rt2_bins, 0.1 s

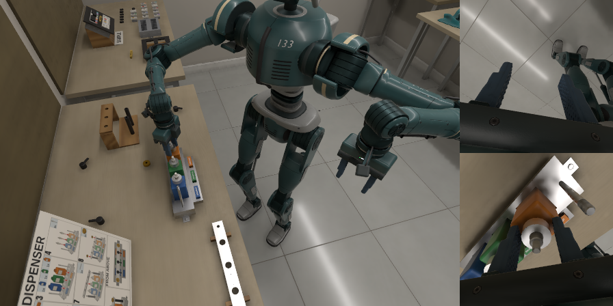R 437 -166 944, 0 0 -100, -89 -45 0, 40. L 258 409 1109, 0 -1 -100, 0 -100 1, 60. Base. Camera 771 486 1687, -47 -48 -74, -70 71 -2

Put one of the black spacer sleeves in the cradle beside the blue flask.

0 128 128 132 128 128 128 162 128 128 128 128 128 128 117 128 128 128
